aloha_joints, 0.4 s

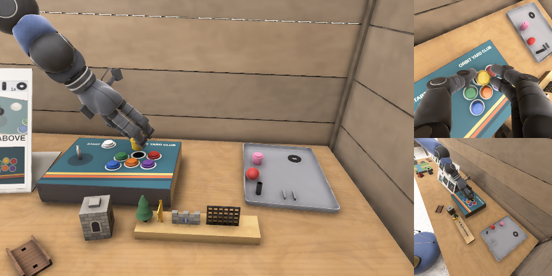R joints 92 -6 116 121 32 -16 -23, 431 -763 114, -10 -55 -83, -97 -11 20, 28, tips 0 -25 177, 15 25 178, -15 26 178. Torso joints 793. Base. Camera -149 -472 443, 65 -60 -47, -67 -74 3
[1.601, -0.106, 2.019, 2.108, 0.557, -0.277, -0.409, 0.19, 0.000, -0.025, 0.177, 0.015, 0.025, 0.178, -0.015, 0.026, 0.178, 0.793, 0.000, 0.000, 0.000]

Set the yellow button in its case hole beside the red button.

[1.581, -0.103, 2.030, 2.096, 0.549, -0.288, -0.390, 0.17, 0.000, -0.024, 0.177, 0.015, 0.025, 0.178, -0.015, 0.023, 0.178, 0.794, 0.000, 0.000, 0.000]
